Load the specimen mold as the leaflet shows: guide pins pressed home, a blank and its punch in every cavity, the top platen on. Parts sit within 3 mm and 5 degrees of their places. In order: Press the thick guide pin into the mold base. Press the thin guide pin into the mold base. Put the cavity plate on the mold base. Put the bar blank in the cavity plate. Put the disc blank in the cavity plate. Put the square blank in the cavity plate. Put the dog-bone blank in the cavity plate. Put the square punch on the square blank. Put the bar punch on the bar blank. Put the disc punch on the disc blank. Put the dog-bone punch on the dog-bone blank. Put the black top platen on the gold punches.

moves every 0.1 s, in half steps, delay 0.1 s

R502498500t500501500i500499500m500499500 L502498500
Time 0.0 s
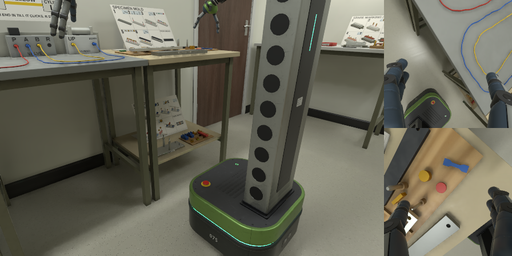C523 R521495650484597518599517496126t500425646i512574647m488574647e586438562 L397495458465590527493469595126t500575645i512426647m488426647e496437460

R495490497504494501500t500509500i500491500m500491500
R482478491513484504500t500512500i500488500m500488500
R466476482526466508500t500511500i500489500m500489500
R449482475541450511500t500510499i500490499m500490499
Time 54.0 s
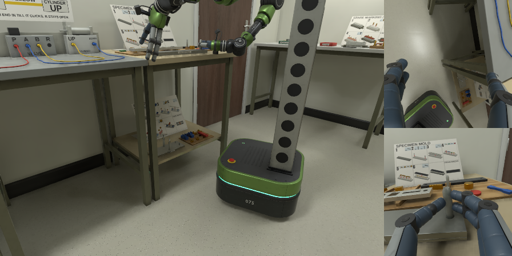C523 R513516614435497576576502565007t500488644i512512647m488513646e611459623 L458514477458590514463469587126t500575645i512426647m488426647e551456512

hold
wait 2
R502500502t500515493i500486494m500487495
Rt500501500i500499500m500499500
Rt500499500i500501500m500501500
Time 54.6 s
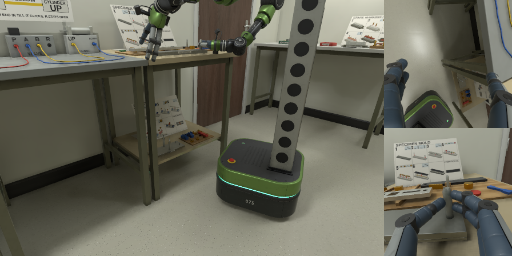C523 R513516615435498576576501565009t500487644i512513647m488513647e612459623 L458514477458590514463469587126t500575645i512426647m488426647e551456512

Rt500498500i500503500m500503500
Rt500497499i500504499m500504499
Rt500494500i500508500m500506500
Rt500492501i500506500
Rt500495501i500504500
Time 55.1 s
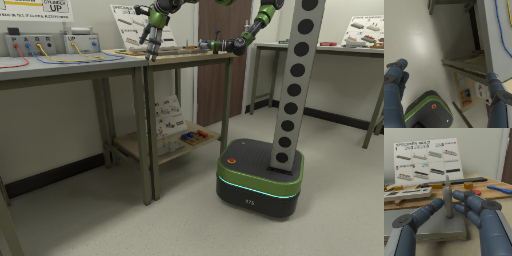C523 R513517615435498576576501565019t500482644i512518647m488518646e612459623 L458514477458590514463469587126t500575645i512426647m488426647e551456512

hold
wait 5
R504498501
hold
hold
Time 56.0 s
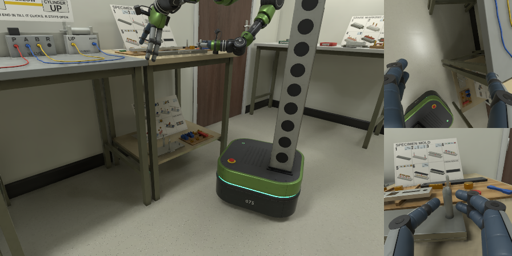C523 R513516615435498576576501565025t500478645i512521647m488520647e612459623 L458514477458590514463469587126t500575645i512426647m488426647e551456512

hold
R502476502t500503500i500497500m500498500
R504452501496500501500t500504499i500496499m500496499
R505434507479500506500t500502500i500498500m500498500
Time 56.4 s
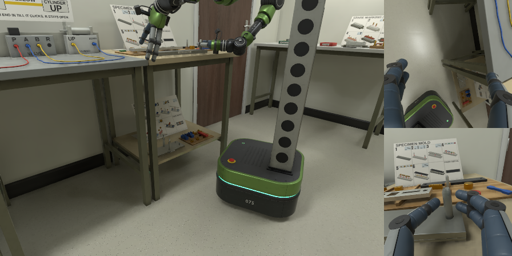C523 R513516615435498576576501565024t500479645i512520647m488520647e612459624 L458514477458590514463469587126t500575645i512426647m488426647e551456512

R508432513459500511500t500504499i500496499m500496499
R508444521436502518500t500500501i500500501m500501500
R509462525418506521500i500501500m500501500
R507478525409512525500
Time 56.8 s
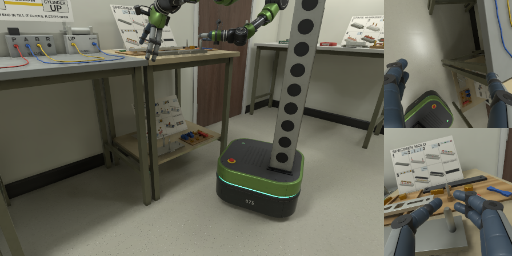C523 R514506616435510576576517563017t500482645i512517646m488517646e621458631 L458514477458590514463469587126t500575645i512426647m488426647e551456512

R507486525407518525500t500499500i500501500
R507488525407524525500
R507490525407528525500
R507492525409536525500
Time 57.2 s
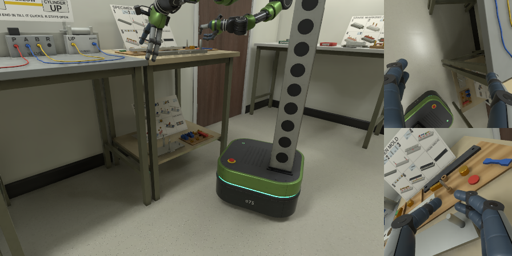C523 R515504621439544566575558531020t500481645i512518647m488518646e629457635 L458514477458590514463469587126t500575645i512426647m488426647e551456512

R507494527411542522500
R507494525414546520500
R507496525416552519500
R507498525420556519500
